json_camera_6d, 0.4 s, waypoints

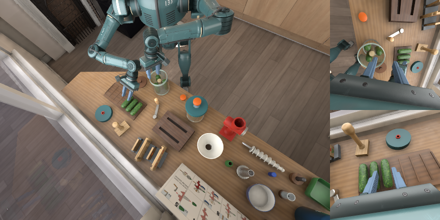R -240 -84 936, -35 76 55, -77 -57 30, 38. L -61 -188 789, -2 50 87, -80 51 -31, 43. Base. Camera 885, -14 -34 -93
{"right": {"position": [-0.240, -0.084, 0.936], "rotation": [-0.538, 0.318, -0.781, -0.767, -0.570, 0.296], "gripper": 0.038}, "left": {"position": [-0.061, -0.188, 0.789], "rotation": [0.598, 0.702, -0.388, -0.801, 0.511, -0.311], "gripper": 0.043}, "base": [0.000, 0.000, 0.000]}

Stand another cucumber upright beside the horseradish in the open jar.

{"right": {"position": [-0.240, -0.083, 0.936], "rotation": [-0.536, 0.322, -0.780, -0.769, -0.567, 0.295], "gripper": 0.038}, "left": {"position": [-0.067, -0.152, 0.734], "rotation": [0.788, 0.477, -0.389, -0.612, 0.532, -0.585], "gripper": 0.046}, "base": [0.000, 0.000, 0.000]}
